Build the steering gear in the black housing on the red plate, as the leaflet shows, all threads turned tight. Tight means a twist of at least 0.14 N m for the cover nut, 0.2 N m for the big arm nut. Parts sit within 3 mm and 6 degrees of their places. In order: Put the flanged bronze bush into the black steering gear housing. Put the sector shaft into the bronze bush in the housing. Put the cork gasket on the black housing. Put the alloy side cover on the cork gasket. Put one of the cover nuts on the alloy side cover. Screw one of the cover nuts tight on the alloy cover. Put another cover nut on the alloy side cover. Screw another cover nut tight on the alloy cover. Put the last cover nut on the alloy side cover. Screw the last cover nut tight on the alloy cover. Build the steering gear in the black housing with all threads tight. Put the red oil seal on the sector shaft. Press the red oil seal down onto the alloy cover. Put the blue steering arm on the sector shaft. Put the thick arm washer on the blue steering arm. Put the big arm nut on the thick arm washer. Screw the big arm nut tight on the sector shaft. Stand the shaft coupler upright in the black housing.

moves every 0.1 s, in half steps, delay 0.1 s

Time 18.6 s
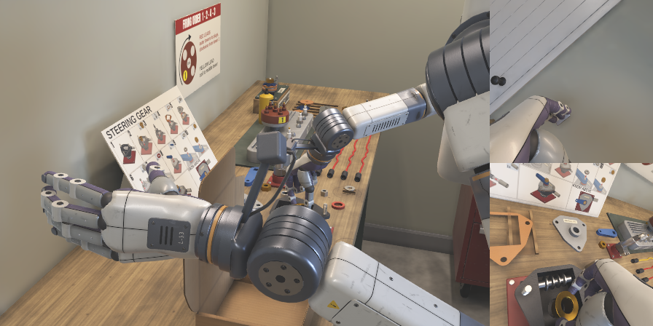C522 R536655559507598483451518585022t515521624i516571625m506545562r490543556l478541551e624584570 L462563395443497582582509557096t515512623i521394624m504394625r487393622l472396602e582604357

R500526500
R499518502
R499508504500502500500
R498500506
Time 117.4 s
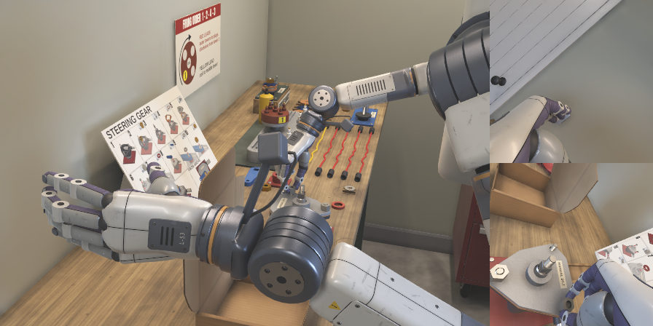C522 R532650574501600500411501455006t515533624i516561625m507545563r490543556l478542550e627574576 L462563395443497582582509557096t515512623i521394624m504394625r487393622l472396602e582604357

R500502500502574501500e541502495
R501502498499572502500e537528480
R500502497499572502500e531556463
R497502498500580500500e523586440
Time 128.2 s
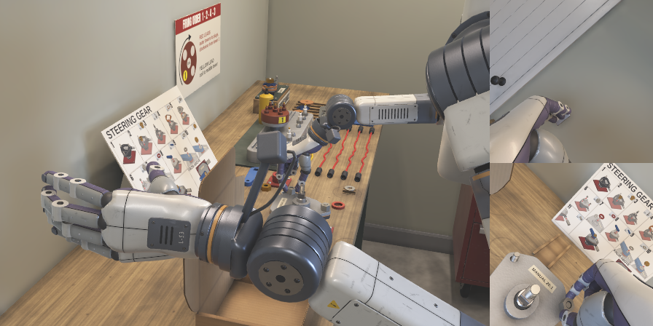C522 R532650574500600499404501527005t515533624i516561625m507544563r490542556l478541551e637594560 L462563395443497582582509557096t515512623i521394624m504394625r487393622l472396602e582604357

R500498500503606500500
R500498500501608498500
R500498500501600498500
R500498500501586498500
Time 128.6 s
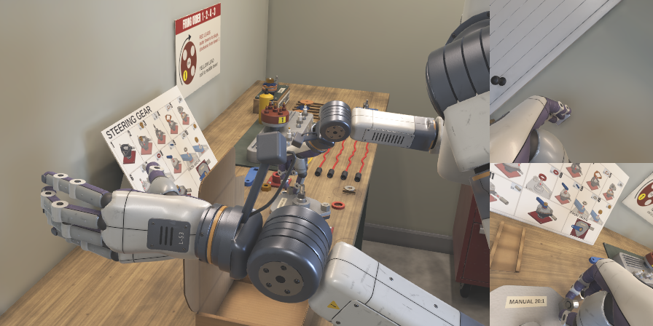C522 R532650574500600499446501584005t515533624i516561625m507544563r490542556l478541551e629608544 L462563395443497582582509557096t515512623i521394624m504394625r487393622l472396602e582604357

R500498500503550500500t502513496i502487496
R500498500503492500500t500501500i500499500
R500500500500440500500t500498500i500502500
R502500501498408499500t500496500i500504500
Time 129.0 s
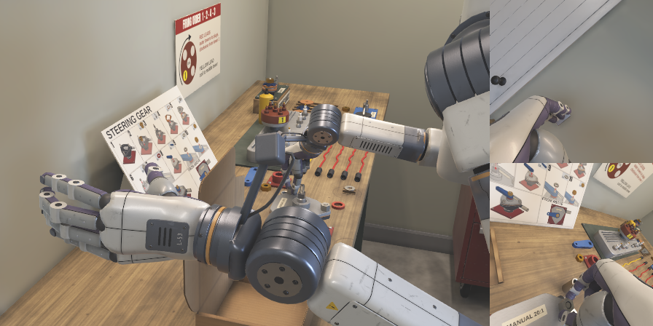C522 R532650574500600500450500586008t516531625i516562625m507544563r490542556l478541551e627609542 L462563395443497582582509557096t515512623i521394624m504394625r487393622l472396602e582604357

R501500498500392500500t500496500i500504500e565430587
R500500497499386502500i500503500
R501502498497390500500
R500500500497402500500t500498500m500500502r500499501l500499501
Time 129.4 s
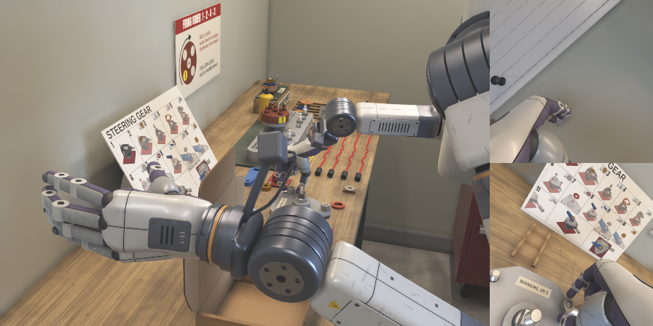C522 R532650574501600500404501528013t516527625i516566625m507544563r490542556l478541551e637594560 L462563395443497582582509557096t515512623i521394624m504394625r487393622l472396602e582604357

R500498500499410502500m500499506r500497503l500499504
R500498503499414502500i499500500m500498507r500499506l500499503
R500500503499414502500i499501500m499499507r500499505l501499506
R499500502496410502500m499500505
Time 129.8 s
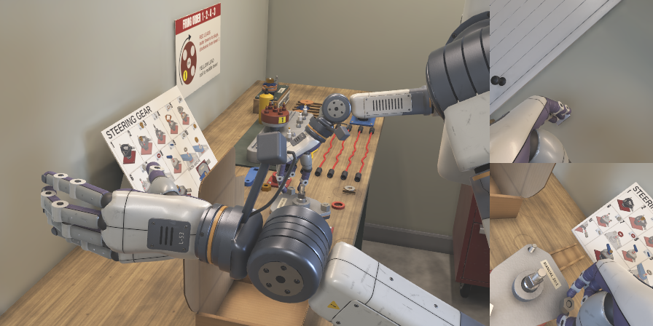C522 R532650574501600501406501467014t515526625i515567625m507543570r490540561l478540555e632585568 L462563395443497582582509557096t515512623i521394624m504394625r487393622l472396602e582604357

R498500499497402500500r500500502l501499504
R498498499499392502500r500500502
R498500499500388500500m500501502r500500502
R498500499500388500500r500500502
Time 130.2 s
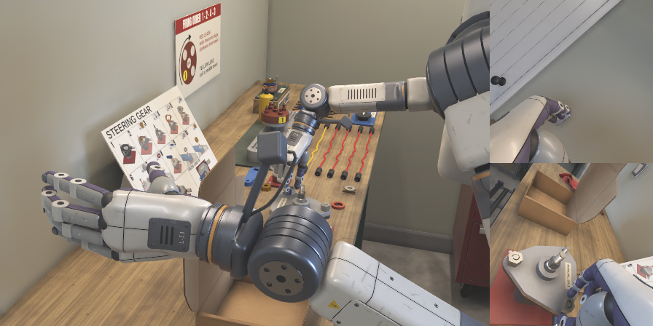C522 R532650574500600500452500412015t515526625i515568625m506543573r490540564l479539559e614585569 L462563395443497582582509557096t515512623i521394624m504394625r487393622l472396602e582604357

R498500499500388500500r500500502e383474494
R500500500501392498500t499506500i500495500
R500500503501408498500
R502500501501428498500t499506500i500495500
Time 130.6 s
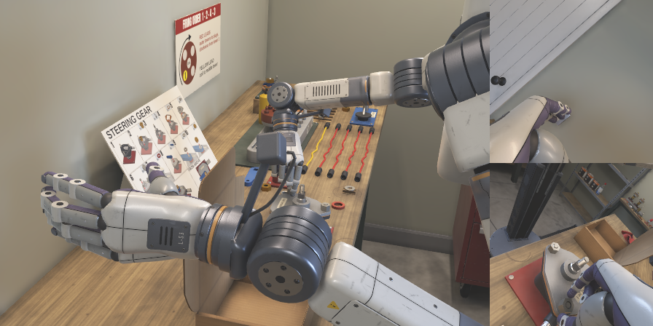C522 R532650574499600500522500402010t515530625i515565626m506544574r490540566l479539559e593580566 L462563395443497582582509557096t515512623i521394624m504394625r487393622l472396602e582605357

R502500501501460498500t500506500i500494500
R502500501501494498500t501501499i501494500
R502500501501532498500t501504499i501497499
R502502501500566500500t501513496i502489496m500500498r500501498l500500499e557510517
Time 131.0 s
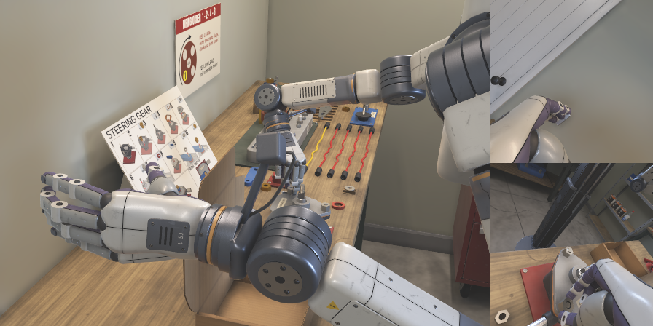C522 R532650574500600500530500405007t515531625i516562626m506544575r490540566l479539559e591580566 L462563395443497582582509557096t515512623i521394624m504394625r487393622l472396602e582604357

R502502501500594500500t502523492i503481492m500500497r500500497l500500497
R502502501500610500500t504526490i504477490
R502500501500618500500m500500497r500500497
R503500500500618500500i503477490m500500497r500500497l501501498
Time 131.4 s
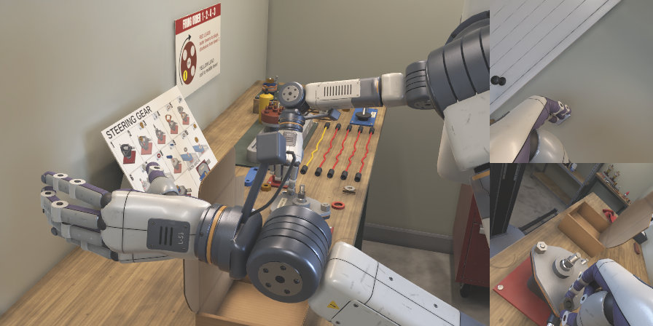C522 R532650574500600500461500408004t512534624i520561625m506544571r490540563l479539556e611584569 L462563395443497582582509557096t515512623i521394624m504394625r487393622l472396602e582604357

R503500500500616500500m500500497l501501498e617500506
R502500497502614501500t509524491i497477490m500500497r500500497l501501498e604502496
R501500496500610503500t512523492m500500497l500500498e586526473
R499498494500604503500t514522491i494478489m500500497r500501497l500500498e564558445
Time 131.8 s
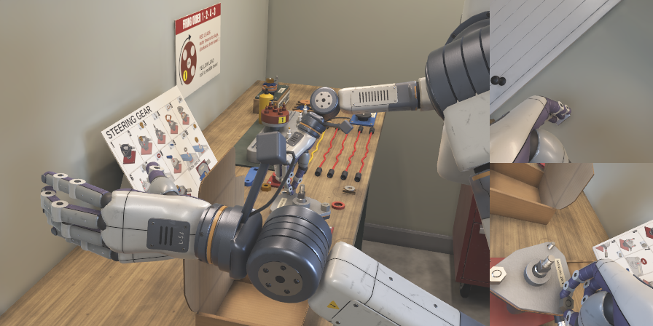C522 R532650574501600500407501464000t508537623i530554624m506544567r491540559l479540554e631586568 L462563395443497582582509557096t515512623i521394624m504394625r487393622l472396602e582604357

R499496494500594503500t517521491i491480489m500500497l500500498e543564437
R500496497502582501500t510521492i492483492m500500497l500501498
R499498504502554501500t505524491i501476490r499501499
R500498503502524501500t497524491i505474489m500501498r499501499
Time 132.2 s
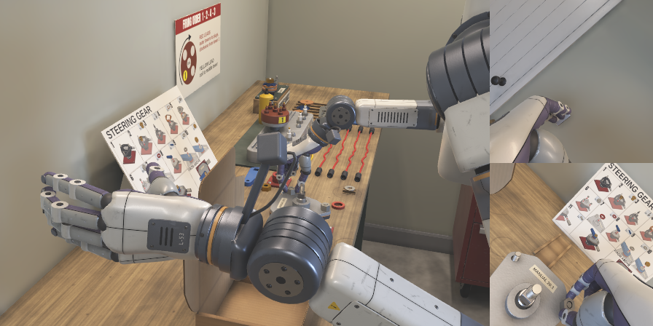C522 R532650573501600500402501519004t515534624i517561625m506544564r490541557l479541552e637596558 L461563395443497582582509557096t515512623i521394624m504394625r487393622l472396602e582604357

R500498503502506501500
Rt500524491i498477490r500501499l500501499
Ri503475489
R501498506500490500500t502514496i499485494
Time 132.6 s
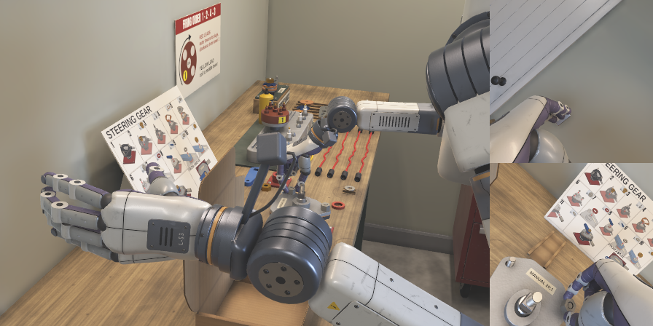C522 R532650573500600500402500522000t503538622i524556625m506545563r490542556l478542551e637597557 L462563395443497582582509557096t515512623i521394624m504394625r487393622l472396602e582604357

R500498503500464500500t505499501i493500499l500499501
R501498508501436498500t508495502i498504501r500499501
R501498508500418500500t506495501i499506500e473444557
R501500506500408500500t504492500i499507500m500499502r500499502l501500501e458446554
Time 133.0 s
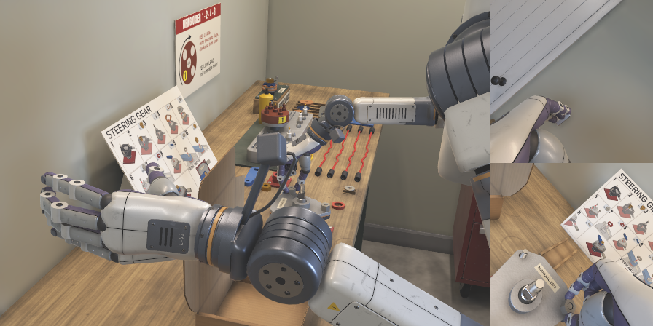C522 R532650573501600500401501484008t507531624i517562626m506545563r490541557l478541552e634590564 L462563395443497582582509557096t515512623i521394624m504394625r487393622l472396602e582604357

R502500504500404500500t506493500i498508499m500499505l501499504
R500500500499398502500t506496501i498506500m500500506r500499506l500499503
R498500496497394500500i499501500m500500506l501498503
R498498496497390500500t503501500i500498500m500500506r500500503l500499504
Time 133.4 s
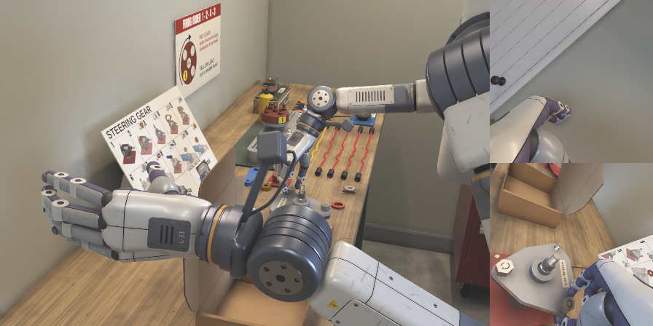C522 R532650574500600500435500424017t513525625i515570625m506544569r490540562l478540555e620586568 L462563395443497582582509557096t515512623i521394624m504394625r487393622l472396602e582605357

R498498499500386500500i500497500m500499504r500500502
R498500499500386500500m500499503r500500502
R498500499501386498500m500500502l501500502
R500500500501388498500t500501500r500500502
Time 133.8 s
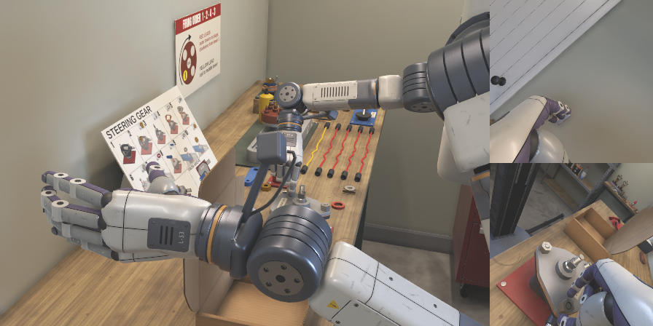C522 R532650573499600500509500400014t515526624i515568625m506543573r490540564l478539559e597582566 L462563395443497582582509557096t515512623i521394624m504394625r487393622l472396602e582605357

R500498500501398498500t500504500i500496500e412470481
R500498500501414498500
R502498501501444498500t500501500i500496500
R502502501t500498500i500496500
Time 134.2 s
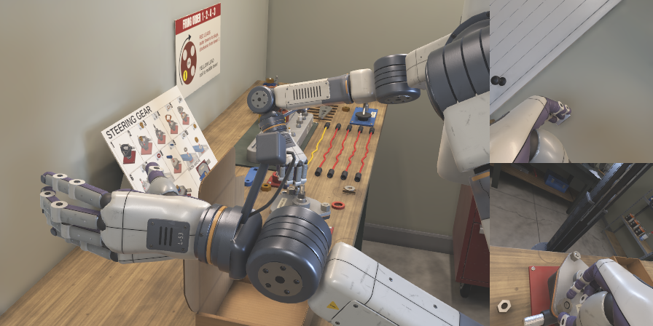C522 R532650573499600500563500422010t515529624i515564625m506544574r490540566l479539560e584578563 L462563395443497582582509557096t515512623i521394624m504394625r487393622l472396602e582604357

R502502501501514498500i500496500
R500500500500544500500i500495500
R500500500500572500500t501506499i501495498
R500500500500592500500t501515496i502487495m500500497r500500498l500500498
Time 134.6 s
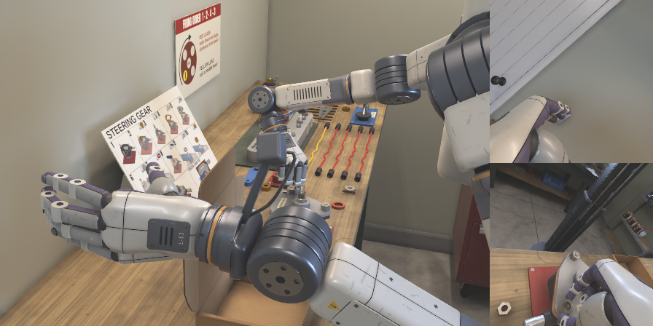C522 R532650573500600500541500409010t515527624i515561626m506544574r490540566l479539560e588580564 L462563395443497582582509557096t515512623i521394624m504394625r487393622l472396602e582604357

R500502503500602500500t502522493i503480492r500500497e591522521
R502500501500606500500t504524492i504480492m500500497l501500497
R503500500500608500500m500500497r500500497
R503500500500606500500i503480492m500500497r500500497l501501497
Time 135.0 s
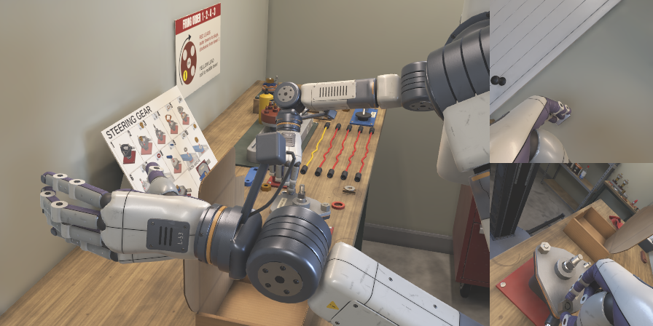C522 R531650573501600500471501404005t511531623i519558625m506544570r490540562l479539557e607584568 L462563395443497582582509557096t515512623i521394624m504394625r487393622l472396602e582604357

R504500501500608500500m500500497
R504500501500606503500t510522493m500500497r500500497l500500498e605500502
R503500500500606503500m500500497l500500498
R502500497502604501500m500500497r500501497l500500498e579524473
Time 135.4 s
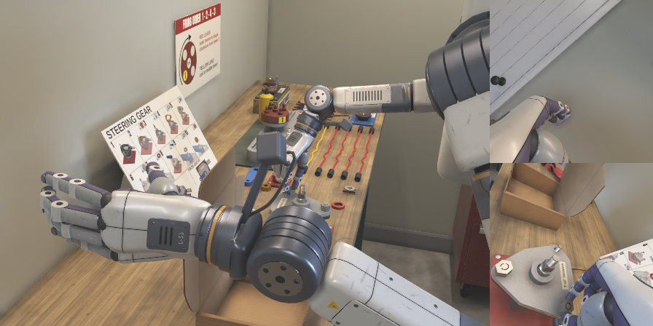C522 R532650574501600500413501450006t512531624i516559625m507544567r491540559l479539554e628585568 L462563395443497582582509557096t515512623i521394624m504394625r487393622l472396602e582604357

R502500497500602500500e559564439
R502500497500600500500m500500497l500501498e540572428
R502500497502602501500
R502500497502604501500t507521492i504479491m500501498r499501499
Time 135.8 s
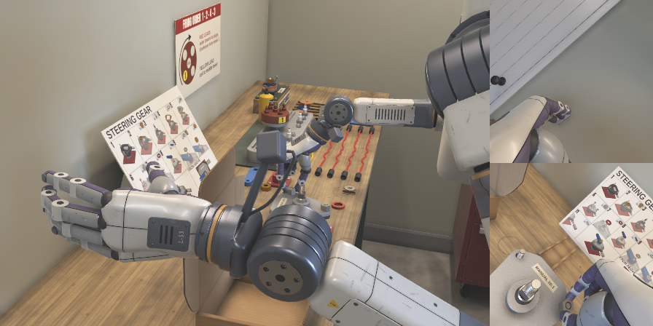C522 R532650574501600499402501518005t513532624i516560625m507544563r491541557l479540552e636597556 L462563395443497582582509557096t515512623i521394624m504394625r487393622l472396602e582604357

R501500496502606501500
R501500496501606498500r499501499l500501500
R501500496501598498500
R501500496501584498500
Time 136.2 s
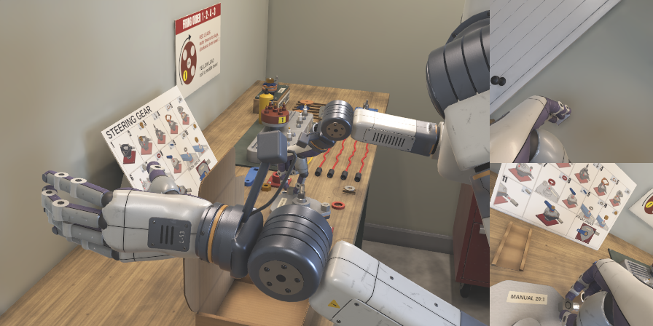C522 R532650574500600499438500579006t514532623i516560625m507545562r490542556l478541551e629611539 L462563395443497582582509557096t515512623i521394624m504394625r487393622l472396602e582604357

R499498494501544498500t503510497i501489496
R499500494501488498500t499500500i500499500l500499500
R501500496501438498500t499497500i500502500
R501500496500406500500t499495500i500503500
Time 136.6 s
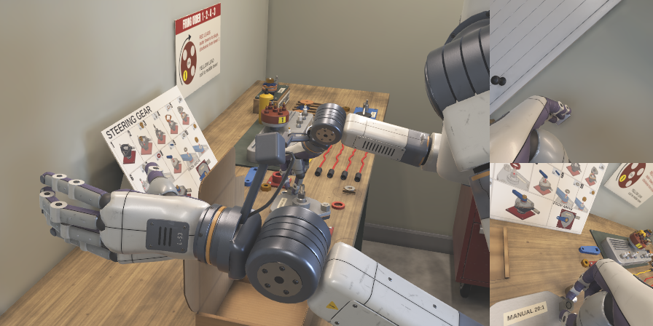C522 R532650573500600500439500579008t514531624i515563626m507545562r490542556l478541551e628611538 L462563395443497582582509557096t515512623i521394624m504394625r487393622l472396602e582604357

R501502498500392500500i500503499
R500500500499386502500t500497500
R500500500499390502500
R500498503499398502500i500501500m500499503r500499502l501500502
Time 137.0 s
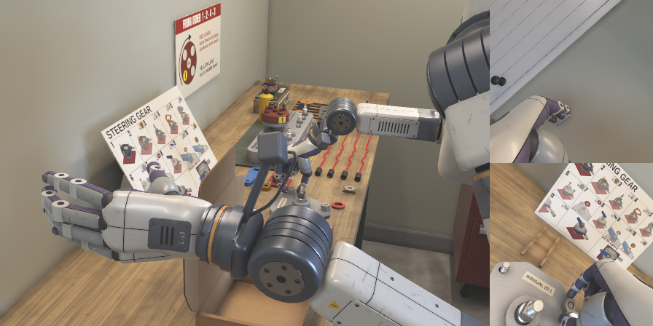C522 R532650573501600500401501515013t514527623i515566625m507545562r490542556l478540551e636597557 L462563395443497582582509557096t515512623i521394624m504394625r487393622l472396602e582604357

R499498502499400502500t501499501m500498507r501497503e471434568
R499498502499400502500m500499508r500499506l501499505e451446554
R500500503500398500500m500498505l500499503
R499500502498394499500i500501500m500499503r500500503
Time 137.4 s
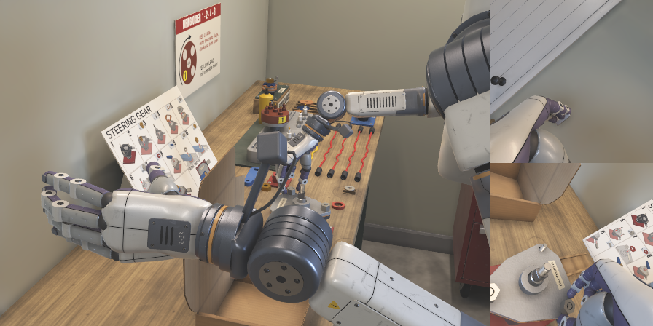C522 R532650573501600501415501447014t515526624i515567625m507543570r490540562l478540556e628586568 L462563395443497582582509557096t515512623i521394624m504394625r487393622l472396602e582604357

R498500499497390500500m500500502r500500502l500500502
R498498499497388500500m500500502r500500502
R498500499500388500500r500500502
R498498499501386498500m499501502r500500502l501500502
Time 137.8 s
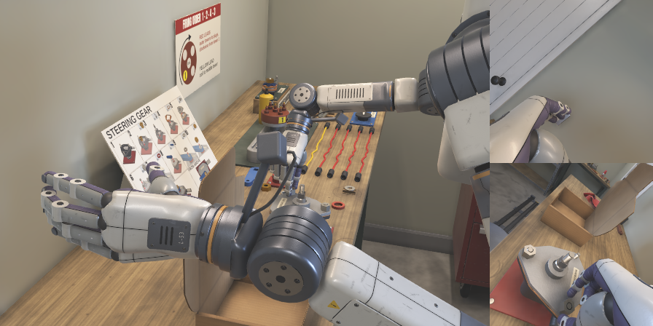C522 R532650573499600500476500403014t515526624i515568625m507542572r490540564l478539557e606585567 L462563395443497582582509557096t515512623i521394624m504394625r487393622l472396602e582604357

R500500500501390498500t500506500i499497500r500500502l501500502
R500498500501402498500
R502500501501422498500i500496500
R502500501501454498500t500499499i500496500
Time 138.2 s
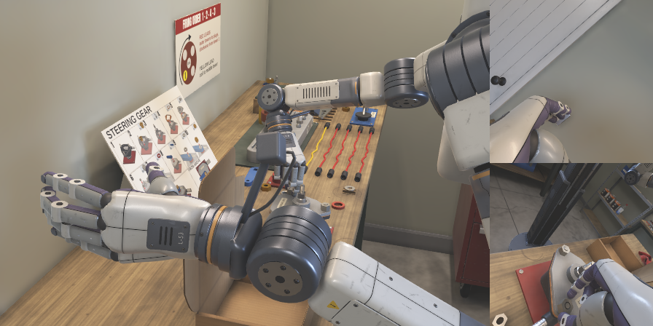C522 R532650573499600500542500409010t515530625i515565625m506543574r490540566l479539559e589580564 L462563395443497582582509557096t515512623i521394624m504394625r487393622l472396602e582604357

R502500501501486498500i500496500
R500500500501526498500i500496500
R500500500501560498500i500496500e543510516
R502502501500590500500t500499500i500495500
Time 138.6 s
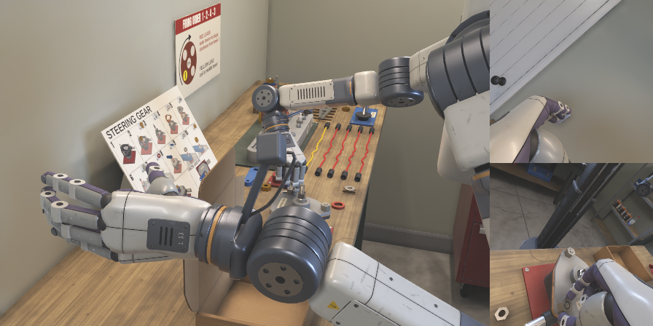C522 R532650573500600500531500405010t515528624i515561625m506543574r490540566l479539559e591581565 L462563395443497582582509557096t515512623i521394624m504394625r487393622l472396602e582604357

R502500501500606500500t501504500i501495499
R503500502500616500500t501514497i502487495m500500498r500500497l500500498
R502500501500618500500t503523493i504479491m500500497
R502498501499620502500t503523492i504479490r500500497l501500497e624512506
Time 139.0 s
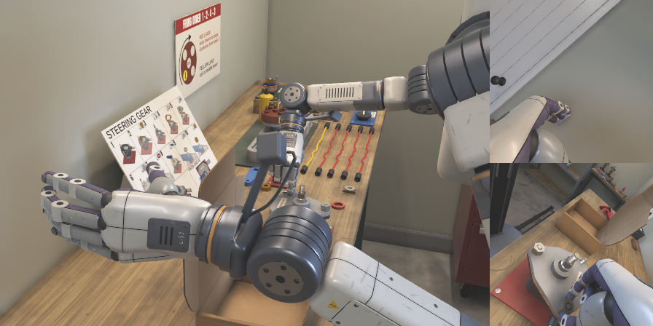C522 R532651573501600500456501410006t514530624i516559625m506544572r490540564l479539558e612586568 L462563395443497582582509557096t515512623i521394624m504394625r487393622l472396602e582604357

R500498503500620503500t504523492i504478491m500500497r500500497
R500498500502614501500m500500497r500500497l501501498e599512486
R500496500502608501500m500500497r500500497l500500498e577540459
R498496499500604503500t506522492m500500497r500500497l500500498e553572427
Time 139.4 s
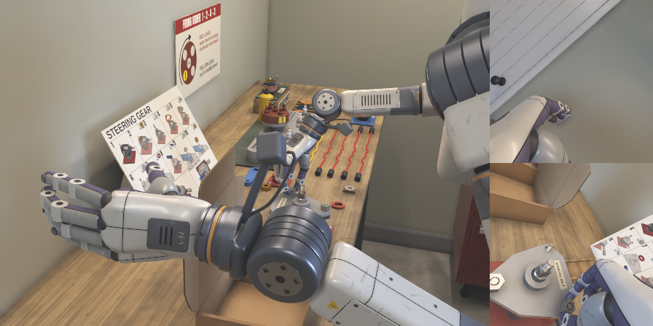C522 R532651573501600500405501468005t512531624i516559625m506544569r490540561l479540555e631590565 L462563395443497582582509557096t515512623i521394624m504394625r487393622l472396602e582604357

R500498500500604503500e534584409
R503498500502608501500m500500497r500501497l500501498
R503498500503614500500e485578398
R503498500503610500500t508521492m500500497l500501498
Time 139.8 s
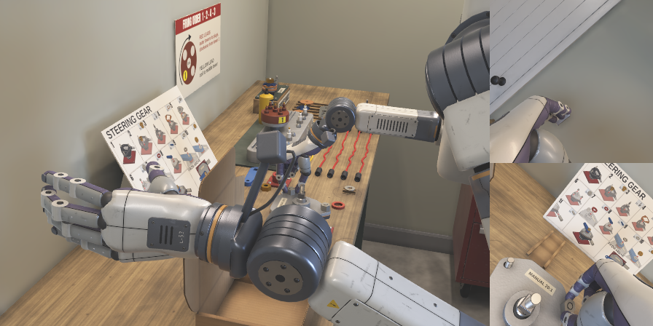C522 R532651573500600499409500542005t512532623i516560625m506544566r490541558l479541553e635606546 L462563395443497582582509557096t515512623i521394624m504394625r487393622l472396602e582604357

R503496500501596498500
R504496498501572498500t507521493m500501498r500501499l500501499
R502496497501538498500
R502498497
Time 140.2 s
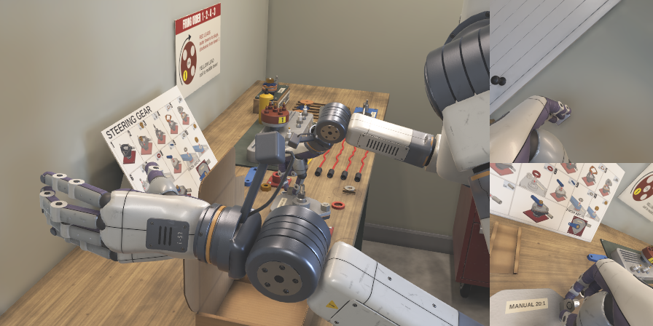C522 R532650574500600499441501580005t515532623i516560626m506545563r490541557l478542551e627614532 L461563395443497582582509557096t515512623i521394624m504394625r487393622l472396602e582604357

Rt505520493r499502499
hold
R502498497501496498500t504517495i503481493
R502498497501474498500t501506498i501493498r500499500
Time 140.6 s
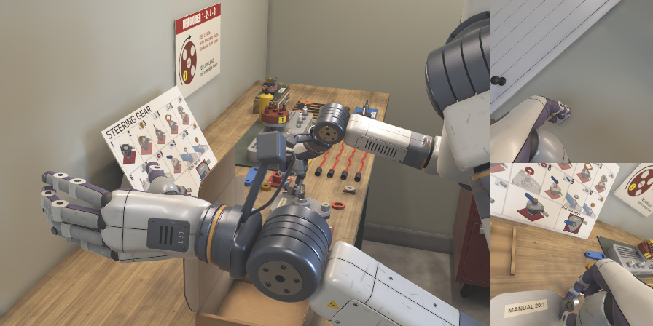C522 R532650574500600500441500580006t515532624i516560626m506545563r490543556l478542551e626614532 L462563395443497582582509557096t515512623i521394624m504394625r487393622l472396602e582604357

R502498497500446500500t500499500i500501500
R502498497500420500500t499497500i499503500
R501500498500400500500t499495500i499504499
R502500501500392500500t499494500i499504499m500501503r501498503l500500502
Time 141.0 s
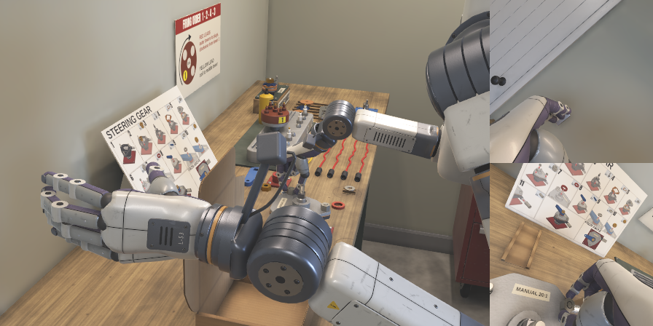C522 R532650573501600500409501542011t515529624i515565626m506545563r490542556l478542551e634606546 L462563395443497582582509557096t515512623i521394624m504394625r487393622l472396602e582604357

R500500503499392502500t500497500i500503499m500500505r500499506l501498505
R500498503497394500500i500502500m500497506r500499505l500499503e481444568
R500498503499394502500m500499506l501498505
R500498500499392502500i500499500m500501504r500500502l500499504
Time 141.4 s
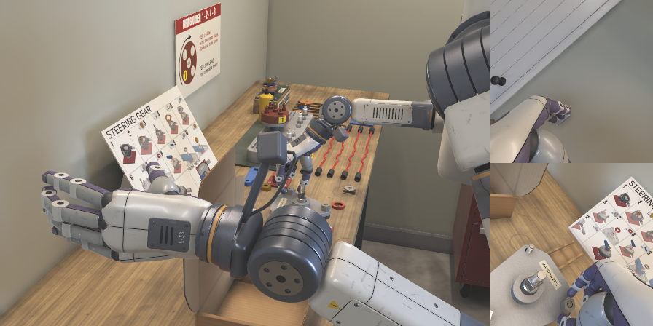C522 R532651574501600500405501469014t515526624i515569625m506543569r490540561l478540556e632594560 L462563395443497582582509557096t515512623i521394624m504394625r487393622l472396602e582604357

R500500500499392502500t500501501i500498500m500501505r500500505l501499504
R497498500497400500500t500503501i500495500
R497498500497416500500t500504500
R500498500500444500500t500505500i500495500
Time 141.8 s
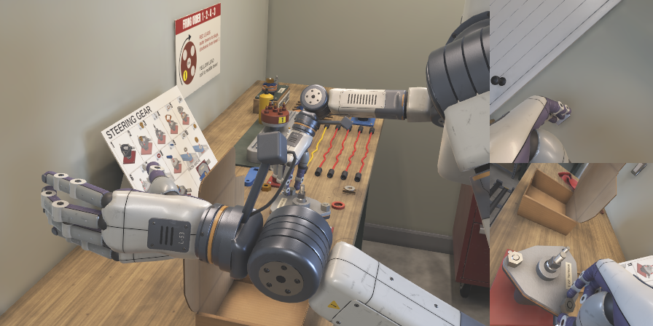C522 R532650574500600500446500416011t515529625i515565626m506544574r490540566l479539559e615590564 L462563395443497582582509557096t515512623i521394624m504394625r487393622l472396602e582604357

Rt500505500i500495500
R502500501500514500500t500499500i500495500
R502502501500544500500t500502499i500497499
R502502501501572498500t501512496i502489496m500500498r500500498l500500499
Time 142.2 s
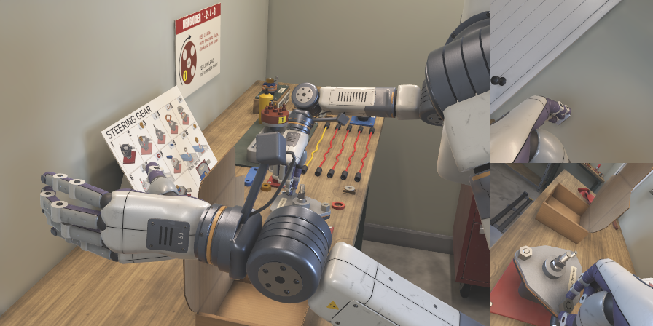C522 R532650574500600500443500418009t515529625i515562626m506544574r490540566l479539560e616591564 L462563395443497582582509557096t515512623i521394624m504394625r487393622l472396602e582604357

R502500501501590498500t502522493i503481493m500500497r500500497l500500497
R502500501500600500500t503525491i504477490
R502500501500600503500t503523492m500500497r500500497
R500500500500600503500i504476490m500500497r500500497l501501498e558522468
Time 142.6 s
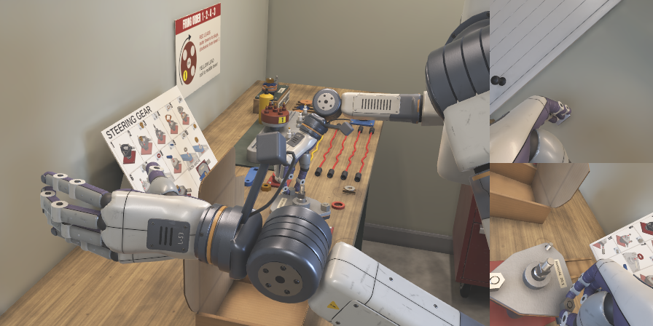C522 R532651574501600500405501469005t515533624i515561625m506544571r490540563l479539557e632594561 L462563395443497582582509557096t515512623i521394624m504394625r487393622l472396602e582604357

R500498500502600501500m500500497l501501498
R500498500500594500500m500500497r500500497l501501498
R502498501502580501500m500500497l500500498
R502498501502558501500m500500497r500501497l500500498
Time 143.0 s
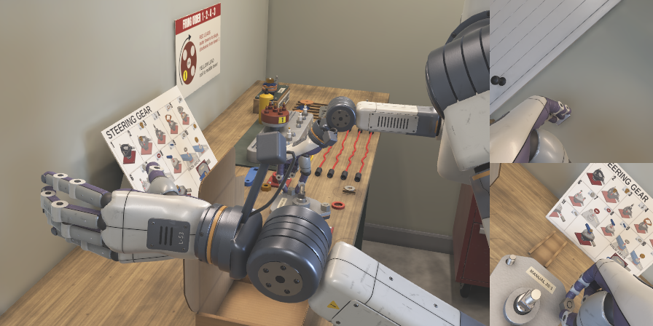C522 R532651574500600499405501531005t515533624i516561625m506544567r490540560l479540554e636601552 L462563395443497582582509557096t515512623i521394624m504394625r487393622l472396602e582604357

hold
Rm500500497r500501498l500501498
R502498501500502500500
hold
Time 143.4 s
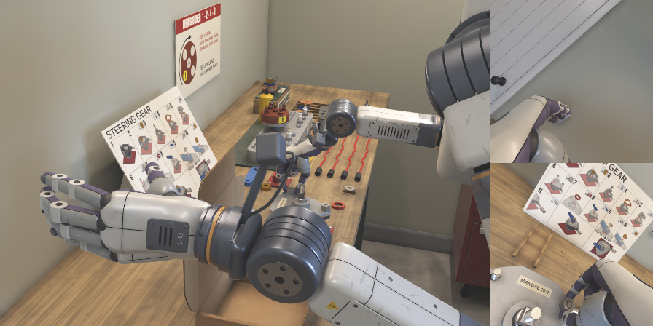C522 R532651574500600499410500544005t515533624i516561625m506544564r490541557l479541552e636604548 L462563395443497582582509557096t515512623i521394624m504394625r487393622l472396602e582604357

Rm500501499r499501499l500501499
Rt502517494i503482493
Rt501506498i501494498m499500500r500501500
Rt500499500i500501500m500499501r501499501l500499501
Rt500497500i500503500
